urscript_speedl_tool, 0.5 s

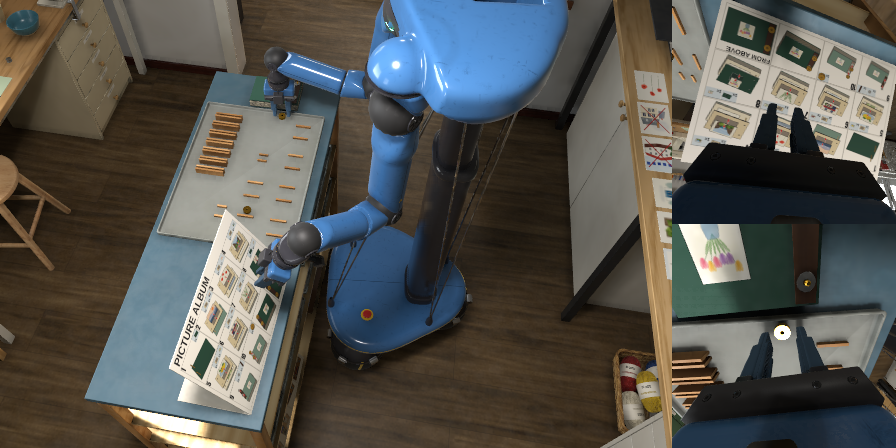R -172 1470 1391, 1 100 0, 100 -1 -5, 35. L -174 1300 679, -50 87 3, -7 0 -100, 22. Base. Camera 1510, 0 84 54, 100 -1 0

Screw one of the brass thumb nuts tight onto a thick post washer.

speedl(in_tool([-0.001, -0.001, 0.040, 0.00, 0.00, 0.00]), a=5) # right
rq_move(149) # right
speedl(in_tool([0.000, 0.000, 0.000, 0.00, 0.00, 0.00]), a=5) # left
rq_move(195) # left
set_base([0.000, 0.000, 0.000])
